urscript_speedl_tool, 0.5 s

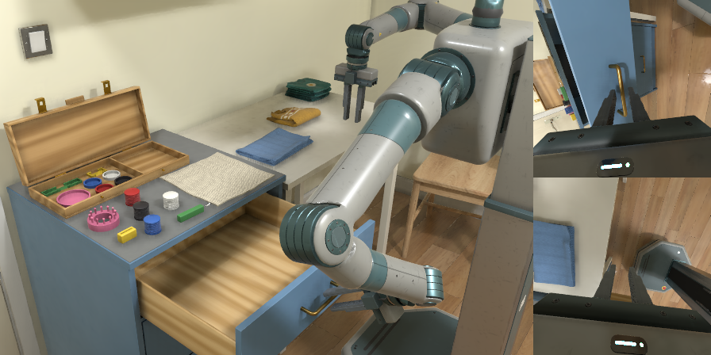R 286 617 1624, 0 100 0, 81 0 -58, 30. L 170 849 997, -64 58 51, 45 81 -36, 29. Base. Camera 1548, 0 46 89, 100 -1 0

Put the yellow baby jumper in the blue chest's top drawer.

speedl(in_tool([0.000, 0.000, 0.000, 0.00, 0.00, 0.00]), a=5) # right
rq_move(194) # right
speedl(in_tool([0.001, 0.000, -0.031, 0.00, 0.00, 0.00]), a=5) # left
rq_move(192) # left
set_base([0.000, 0.000, 0.000])
